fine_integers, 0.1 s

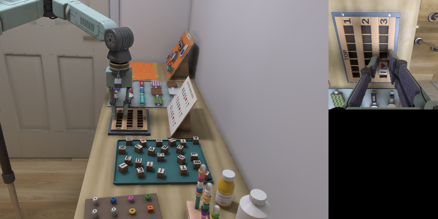R 558 250 48, 0 0 -100, -92 -38 0, 24. Base. Camera 942 -554 493, -24 86 -44, 95 30 6
55795,25037,4757,-26073,17475,37,2391,0,0,0

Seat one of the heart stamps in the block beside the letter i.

55806,25041,5604,-26085,17480,47,2392,-7,-7,0
